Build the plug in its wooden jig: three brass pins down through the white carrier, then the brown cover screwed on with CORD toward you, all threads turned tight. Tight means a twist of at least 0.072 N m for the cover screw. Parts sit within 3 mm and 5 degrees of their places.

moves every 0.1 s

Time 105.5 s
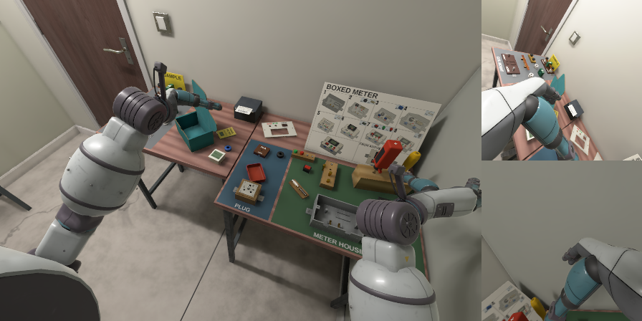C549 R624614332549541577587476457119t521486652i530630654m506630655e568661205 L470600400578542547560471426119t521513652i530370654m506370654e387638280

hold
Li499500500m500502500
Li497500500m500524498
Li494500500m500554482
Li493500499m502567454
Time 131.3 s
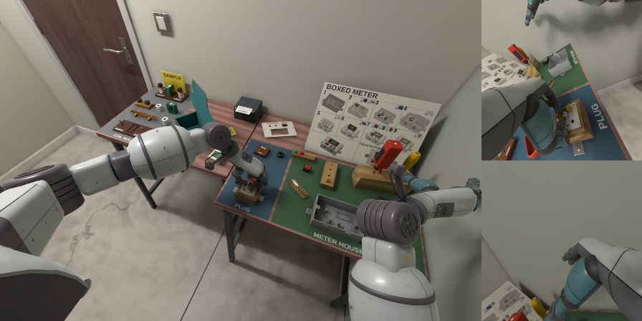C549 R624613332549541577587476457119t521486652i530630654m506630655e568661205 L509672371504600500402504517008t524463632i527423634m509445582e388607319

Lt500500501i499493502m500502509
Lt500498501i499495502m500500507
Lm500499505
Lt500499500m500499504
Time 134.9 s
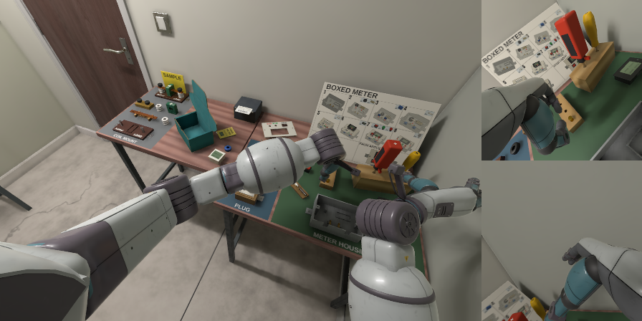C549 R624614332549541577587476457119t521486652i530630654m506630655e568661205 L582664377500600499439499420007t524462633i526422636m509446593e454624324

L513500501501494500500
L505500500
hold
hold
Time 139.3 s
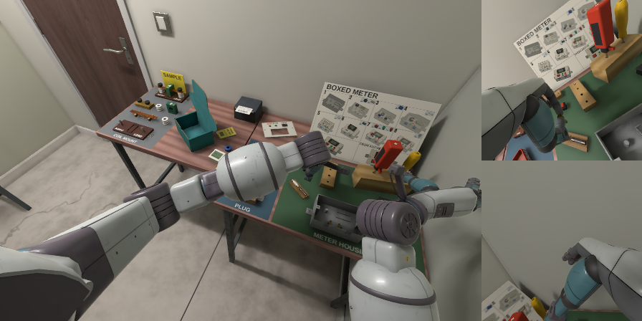C549 R624613332549541577587476457119t521486652i530630654m506630655e568661205 L560658374501600500460500408000t524456633i528429635m509445579e442629321

L443499492500485501500e459508486
L443500491499485501500e459507485
L443499492499486501500e460506485
L443498492500486501500e460504485
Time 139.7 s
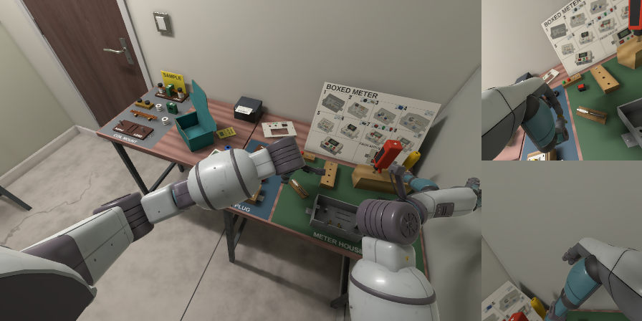C549 R624614332549541577587476457119t521486652i530630654m506630655e568661205 L537657371501600500479501402000t524456633i528429635m509445579e425631314

L443499491499486501500e461503483
L443498492499486501500e461501482
L443498492500486501500e462499482
L446502492500486501500e463499481
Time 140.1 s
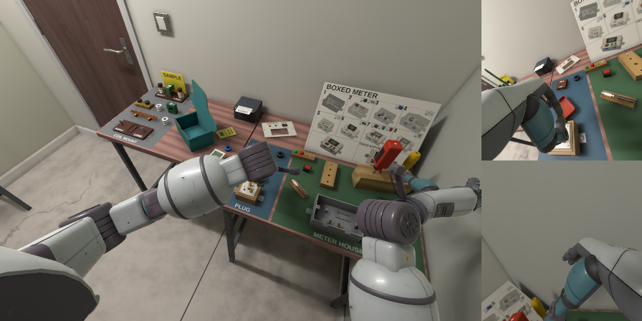C549 R624614332549541577587476457119t521486652i530630654m506630655e568661205 L514657367501600501499501400000t524456633i528429635m509445579e408632307

L451507493499487501500e467499481
L464512495499491501500
L481518497
L495517499500499501500
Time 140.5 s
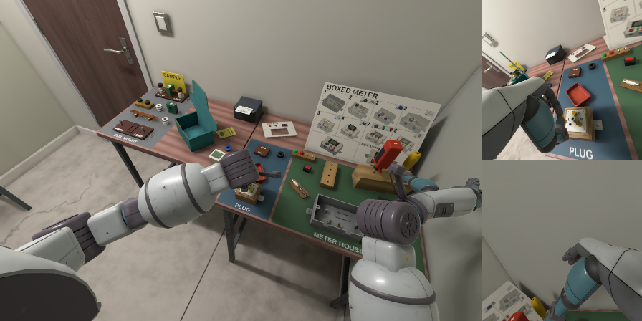C549 R624614332549541577587476457119t521486652i530630654m506630655e568661205 L501662366500600500509500400000t524456633i528429635m509445579e397632300

hold
L501503500
hold
hold
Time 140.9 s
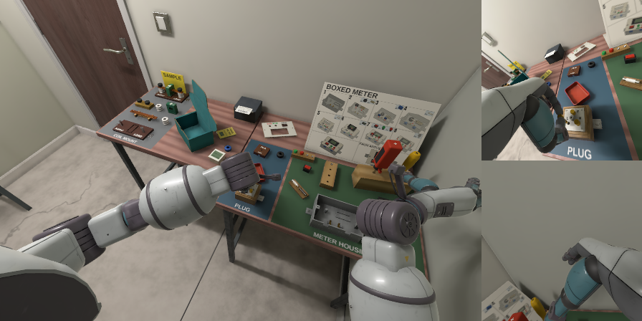C549 R624614332549541577587476457119t521486652i530630654m506630655e568661205 L501663366500600500510500400000t524456633i528429635m509445579e397633299

hold
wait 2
L500503500501500499500
L499506500
L499507500501500499500
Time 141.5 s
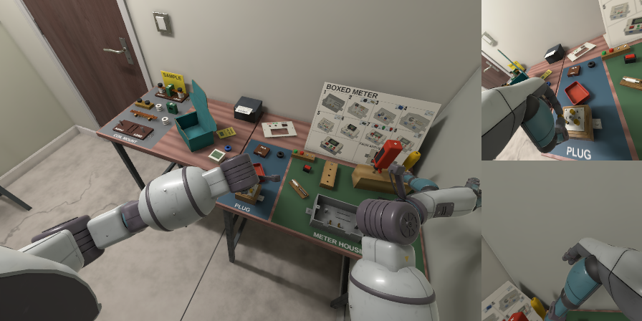C549 R624614332549541577587476457119t521486652i530630654m506630655e568661205 L501665366501600501510501400000t524456633i528429635m509445579e397633298

L500505500
L500505500
L500505500
hold
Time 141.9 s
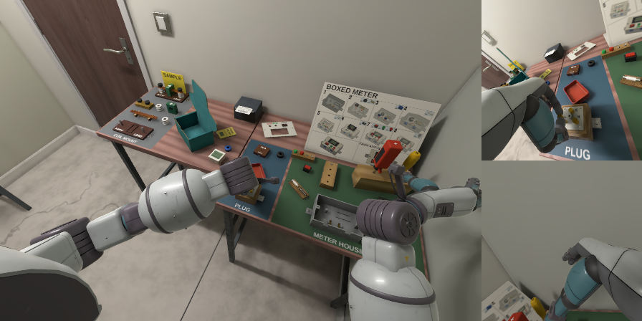C549 R624614332549541577587476457119t521486652i530630654m506630655e568661205 L501667366501600501510501400000t524456633i528429635m509445579e396634297

hold
hold
L500504500
L500509500
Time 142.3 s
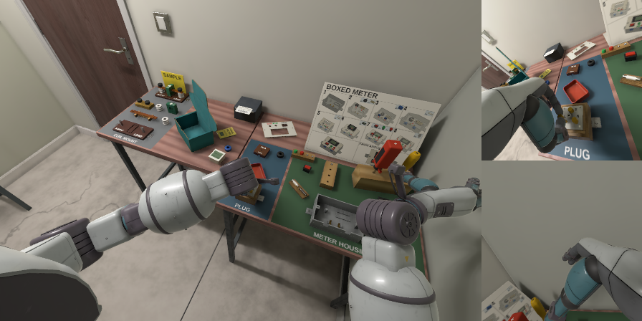C549 R624614332549541577587476457119t521486652i530630654m506630655e568661205 L501668366501600501510501400000t524456633i528429635m509445579e396634297

L500511499
L500509500
L500507500
L500505500
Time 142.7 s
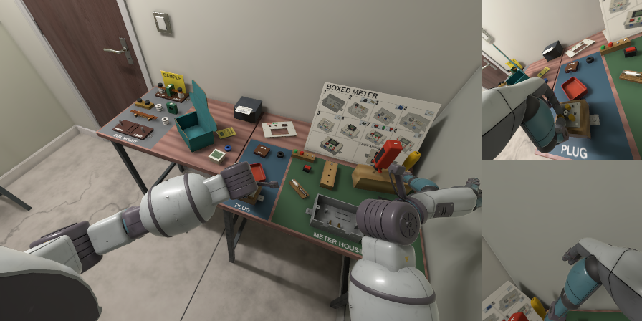C549 R624614332549541577587476457119t521486652i530630654m506630655e568661205 L501672366501600501510501400000t524456633i528429635m509445579e396635296

hold
hold
hold
Lt501497499i500503499
Lt501500500i500501500
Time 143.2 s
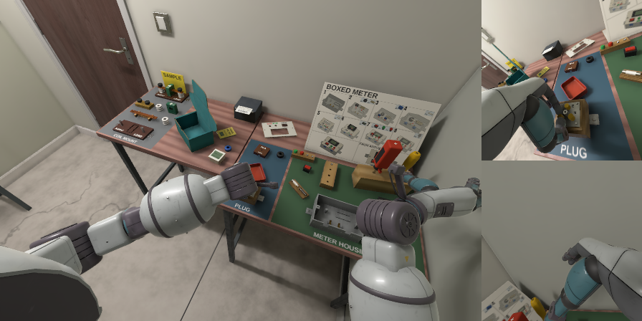C549 R624614332549541577587476457119t521486652i530630654m506630655e568661205 L501672366501600502510501400000t524456633i527429635m509445579e396635295

Lt500501500i500499500
hold
Lt500501500i500499500
Li500499500
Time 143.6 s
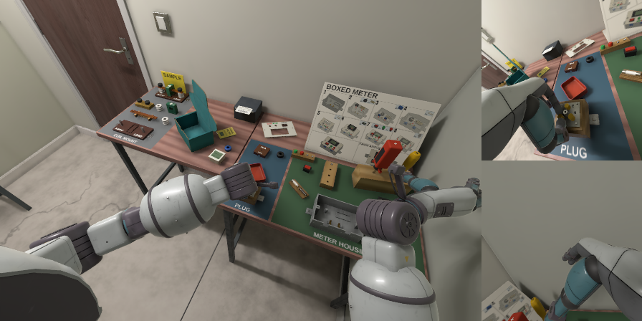C549 R624614332549541577587476457119t521486652i530630654m506630655e568661205 L501672366501600502510501400002t525458633i527427636m509445579e396635295

Lt500505500i500495500m500500501
Lt500506500i499494499m500501506
Lt500504500m500500507
Lt499500500i499498500m500500507
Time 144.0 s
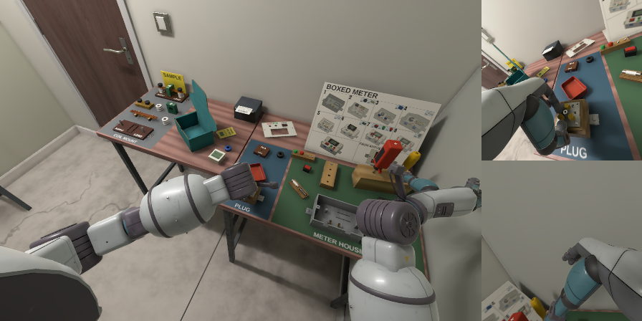C549 R624614332549541577587476457119t521486652i530630654m506630655e568661205 L501672366501600502510501400009t524463633i527422635m509445584e396635295

Lt500499500m500500507
Lm500500506
Lm500500505
hold
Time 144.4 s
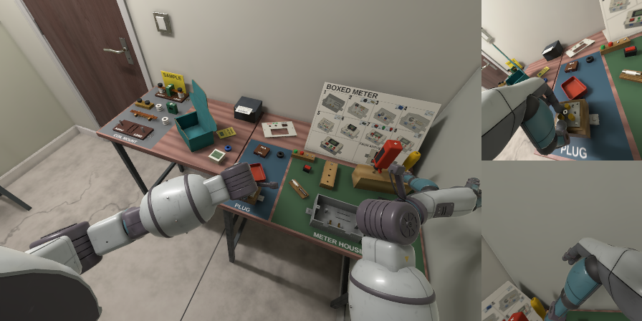C549 R624614332549541577587476457119t521486652i530630654m506630655e568661205 L501672366501600501510501400009t524462633i526421635m509445591e396635295

hold
L500495500e499497504
L500488500e499496506
L500480501e500495507
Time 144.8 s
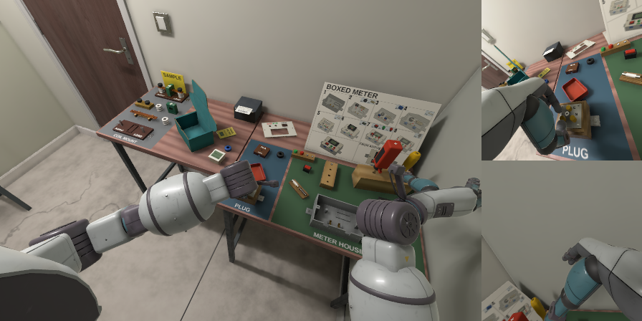C549 R624613332549541577587476457119t521486652i530630654m506630655e568661205 L501669366501600502510501400009t524462633i526421635m509445592e396634296

L500478500e501496507
L500479500e501496507
L500485500e501497506
L500490501
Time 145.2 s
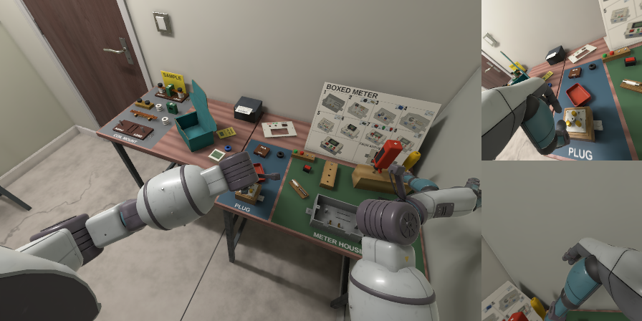C549 R624614332549541577587476457119t521486652i530630654m506630655e568661205 L501661366501600502510502400008t524462633i526421635m509445592e396632299

hold
hold
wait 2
Lt500503505i499495507
Lt500516516i496480517
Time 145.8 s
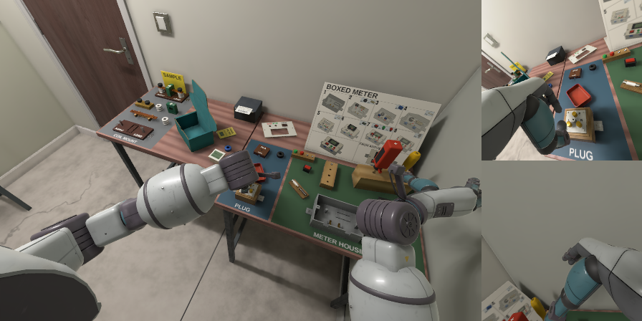C549 R624614332549541577587476457119t521486652i530630654m506630655e568661205 L501661366501600502510501400012t524464636i525418640m509445592e396632300

Lt501537520i495461518
Lt499540514i497461510
Lt498531504i499471500
Lt497517498
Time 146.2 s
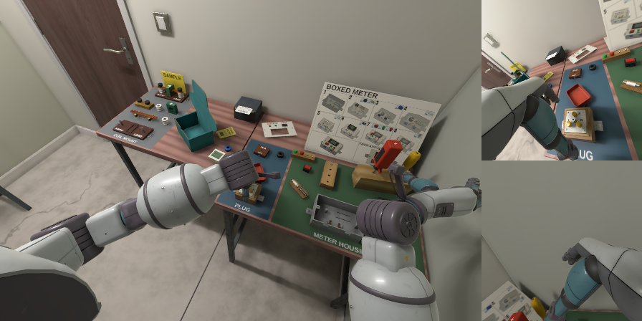C549 R624614332549541577587476457119t521486652i530630654m506630655e568661205 L501661366501600501510501400077t523506653i521373654m509445592e396632300

Lt498510498
Li501498499
hold
hold
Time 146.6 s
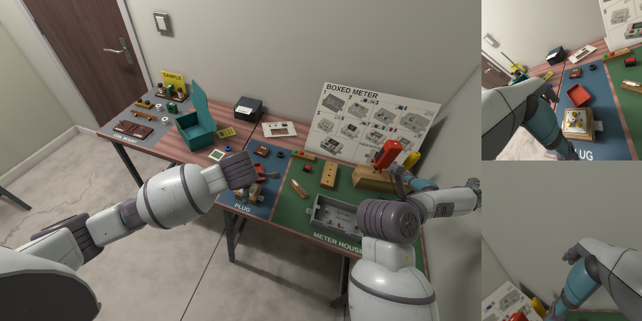C549 R624614332549541577587476457119t521486652i530630654m506630655e568661205 L501661366501600501510501400083t522514652i522375654m509445592e396632299

hold
L501501504501497498500t500497501i499503500
L503501510502495496500t500493501i499506500
L506502517504492493500t500490502i500508500
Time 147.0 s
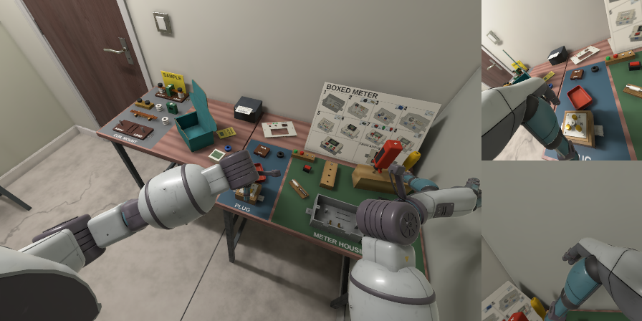C549 R624614332549541577587476457119t521486652i530630654m506630655e568661205 L502661369505600503514503401074t522509653i521384657m509445592e397633299

L509502523506489490500t500489501i500505499
L509504526507487489500t500490500i500503498
L510503527508486489500t500490500i500504499e514511494
L510503527508486488500t500490499i500502499e516511495
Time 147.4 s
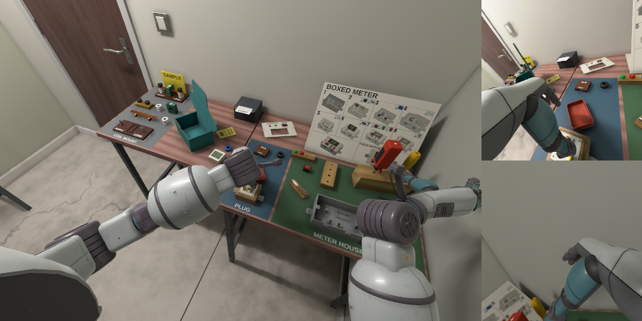C549 R624614332549541577587476457119t521486652i530630654m506630655e568661205 L507662380518597515533508406059t522496654i522389655m509445592e403637296

L511503528508486488500t500496500i500504500e518512494
L511504528508486488500t500496500i500504500e521513493
L511503528508486488500e522512494
L511505527508486488500t500494500i500506500m500501498e523511494
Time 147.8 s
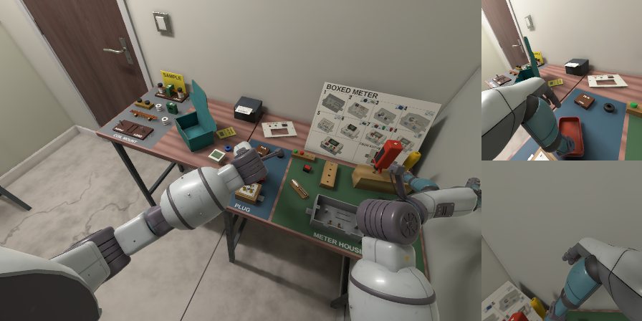C549 R624613332549541577587476457119t521486652i530630654m506630655e568661205 L511663392530591529553509415051t522491653i522394655m509445592e411642294

L511505528508486488500t500499500i500501500m500500501
L512504528508486488500t500497500i500503500m499500500
L511505527508486489500t500501500i500498500m500500501
L512504527508486489500e530508498
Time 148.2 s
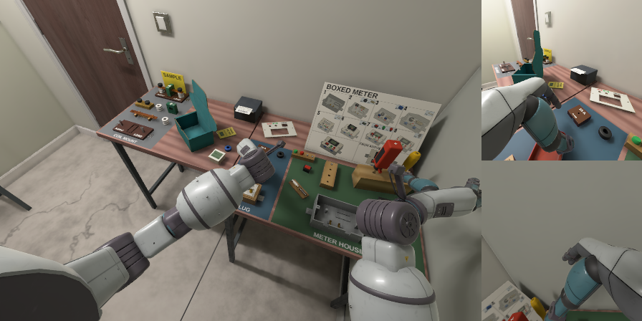C549 R624614332549541577587476457119t521486652i530630654m506630655e568661205 L516665404537581545569507428048t522489653i522395655m509446593e422646292

L512503528508486488500e531506500
L511503527508486489500e531505501
L511504524507487490500e530504501
L509503519506490492500
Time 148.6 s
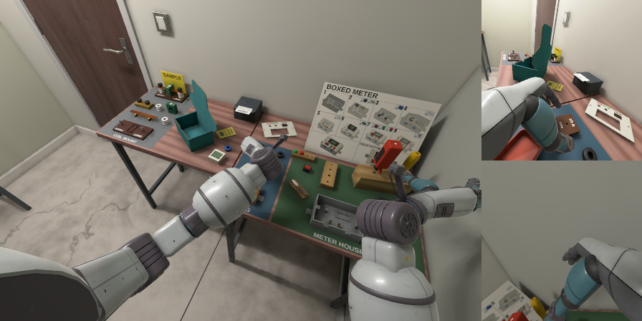C549 R624614332549541577587476457119t521486652i530630654m506630655e568661205 L521666415539571559582502443049t522490653i522394655m509446593e435648293

L506502513505493494500
L502501507503496497500
L501500503
hold
